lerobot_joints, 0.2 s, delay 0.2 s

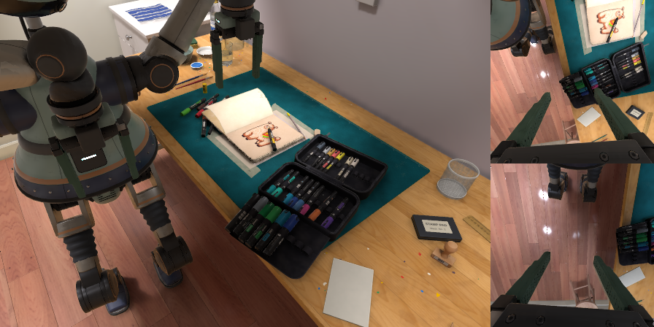R joints 129 3 -99 68 -51 99 -114, 410 22 1091, 0 0 -100, 0 100 0, 80. L joints 10 137 17 101 142 -103 20, 294 346 1147, 0 0 -100, 0 100 0, 80. Torso joints 253. Camera 883 25 1510, -64 37 -68, 50 87 0
{"right_j1.pos": 129.3, "right_j2.pos": 2.8, "right_j3.pos": -98.8, "right_j4.pos": 68.5, "right_j5.pos": -51.0, "right_j6.pos": 98.6, "right_j7.pos": -114.4, "right_grip.pos": 100, "left_j1.pos": 9.8, "left_j2.pos": 136.6, "left_j3.pos": 17.0, "left_j4.pos": 100.9, "left_j5.pos": 142.3, "left_j6.pos": -102.6, "left_j7.pos": 20.3, "left_grip.pos": 100, "t1.pos": 252.8}

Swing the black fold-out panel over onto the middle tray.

{"right_j1.pos": 129.3, "right_j2.pos": 2.8, "right_j3.pos": -99.0, "right_j4.pos": 68.7, "right_j5.pos": -51.0, "right_j6.pos": 98.4, "right_j7.pos": -114.4, "right_grip.pos": 100, "left_j1.pos": 9.9, "left_j2.pos": 136.6, "left_j3.pos": 16.7, "left_j4.pos": 101.2, "left_j5.pos": 142.2, "left_j6.pos": -102.3, "left_j7.pos": 20.3, "left_grip.pos": 100, "t1.pos": 297.9}
